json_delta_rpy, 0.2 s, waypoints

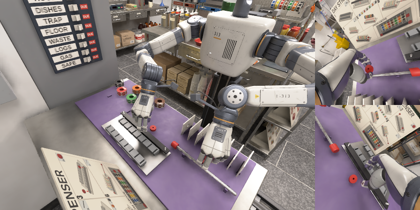R 634 -24 67, 0 -1 -100, 89 46 0, 42, tips 15 18 124, 24 76 125, 6 75 125, -10 41 66, -22 39 59. L 616 247 104, 0 0 -100, -94 -34 0, 21, tips 15 -28 124, 24 -63 125, 6 -64 125, -10 -43 55, -22 -42 50. Base. Camera 930 323 568, -55 -53 -65, -71 70 4

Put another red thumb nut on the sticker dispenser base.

{"right": {"position": {"x": -6.8, "y": 1.7, "z": -1.7}, "rotation": {"roll": -0.1, "pitch": 0.0, "yaw": 10.0}, "thumb": {"thumb_x": 0.1, "thumb_y": -0.4, "thumb_z": 0.0}, "index": {"index_x": -0.2, "index_y": 0.0, "index_z": -0.3}, "middle": {"middle_x": 0.0, "middle_y": -0.2, "middle_z": -0.1}, "ring": {"ring_x": 0.0, "ring_y": 0.0, "ring_z": 0.2}, "little": {"little_x": 0.7, "little_y": 0.6, "little_z": -0.7}}, "left": {"grip": 0.06, "thumb": {"thumb_x": 2.3, "thumb_y": -23.6, "thumb_z": -8.7}, "index": {"index_x": -1.9, "index_y": 13.1, "index_z": -4.2}, "middle": {"middle_x": -0.4, "middle_y": 12.6, "middle_z": -5.6}, "ring": {"ring_x": -0.1, "ring_y": -0.2, "ring_z": -0.1}, "little": {"little_x": 0.4, "little_y": 0.0, "little_z": -0.1}}, "base": {"forward": 0.0, "left": 0.1, "turn_left": 0.0}}
